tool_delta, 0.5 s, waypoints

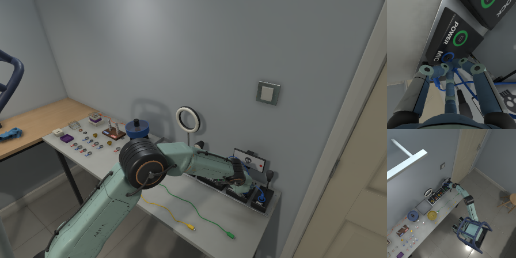R 225 745 665, 36 82 44, 46 -57 69, 2, tips 0 -4 145, 11 3 147, -12 2 147. Base. Camera 818, 0 54 84, 100 1 0

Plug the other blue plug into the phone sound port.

R501497508525501499504t500512492i478490485m524491485 B500500500
